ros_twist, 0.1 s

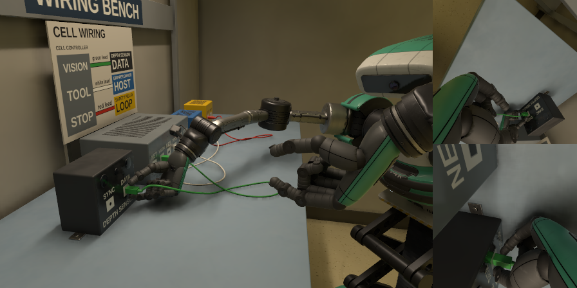R 867 -75 53, 94 35 -1, -1 -1 -100, 8, tips 15 32 123, 16 66 126, 7 45 64, -10 42 57, -22 41 51. L 703 279 215, 65 -76 -5, 5 -2 100, 15, tips 15 -25 124, 15 -69 126, 7 -43 74, -10 -40 66, -22 -39 60. Base. Camera 905 621 370, -30 -90 -30, -95 32 0

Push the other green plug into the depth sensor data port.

right_twist: {linear: {x: 0.000, y: 0.000, z: 0.000}, angular: {x: 0.00, y: 0.00, z: 0.00}}
right_gripper: {position: 0.015}
right_thumb: {thumb_x: 0.000, thumb_y: 0.000, thumb_z: 0.000}
right_index: {index_x: 0.000, index_y: 0.000, index_z: 0.000}
right_middle: {middle_x: -0.005, middle_y: 0.003, middle_z: 0.015}
right_ring: {ring_x: 0.001, ring_y: 0.003, ring_z: 0.023}
right_little: {little_x: 0.004, little_y: -0.001, little_z: 0.012}
left_twist: {linear: {x: 0.000, y: 0.000, z: 0.000}, angular: {x: 0.00, y: 0.00, z: 0.00}}
left_gripper: {position: 0.016}
left_thumb: {thumb_x: 0.000, thumb_y: 0.000, thumb_z: 0.000}
left_index: {index_x: 0.000, index_y: 0.000, index_z: 0.000}
left_middle: {middle_x: 0.000, middle_y: 0.000, middle_z: 0.000}
left_ring: {ring_x: 0.000, ring_y: 0.000, ring_z: 0.000}
left_little: {little_x: 0.000, little_y: 0.000, little_z: 0.000}
cmd_vel: {linear: {x: 0.000, y: 0.000}, angular: {z: 0.00}}
